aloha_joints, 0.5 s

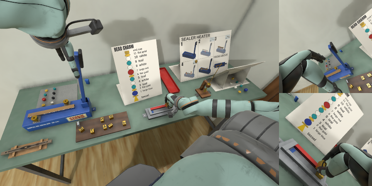R joints -22 70 -16 120 13 -52 95, 327 -443 66, 18 -6 -98, 93 -32 19, 8, tips 13 25 104, 13 54 105, 6 38 53. L joints 128 31 -92 97 114 -89 121, 435 -74 426, 0 0 -100, -100 0 0, 81, tips 13 10 103, 18 -89 104, 3 -90 105. Torso joints 334. Base. Camera 79 -50 661, 52 -40 -76, -59 -81 2
[2.237, 0.538, -1.608, 1.698, 1.998, -1.547, 2.109, 1.00, 0.013, 0.010, 0.103, 0.018, -0.089, 0.104, 0.003, -0.090, 0.105, -0.383, 1.227, -0.283, 2.100, 0.221, -0.909, 1.658, 0.10, 0.013, 0.025, 0.104, 0.013, 0.054, 0.105, 0.006, 0.038, 0.053, 0.334, 0.000, 0.000, 0.000]

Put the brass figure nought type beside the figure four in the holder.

[2.237, 0.537, -1.608, 1.699, 1.998, -1.547, 2.110, 1.00, 0.013, 0.010, 0.103, 0.018, -0.089, 0.104, 0.003, -0.090, 0.105, -0.339, 1.185, -0.341, 2.067, 0.185, -0.943, 1.612, 0.00, 0.014, 0.034, 0.102, 0.015, 0.045, 0.103, 0.006, 0.037, 0.054, 0.334, 0.000, 0.000, 0.000]
